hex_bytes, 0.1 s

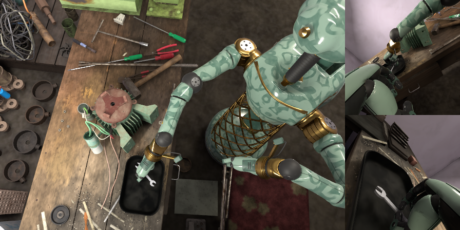R -107 998 98, -13 98 -14, -67 -19 -72, 0, tips 15 27 90, 16 43 92, 6 37 54. L 207 872 132, -6 97 21, 100 6 3, 16, tips 14 -19 90, 14 -60 92, 5 -37 62. Camera 1023, 0 95 32, 100 0 0

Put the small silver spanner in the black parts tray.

7FF7F9825800800800FFF800800800800800800800800800800800800800800800CBF800800800800800800800800800
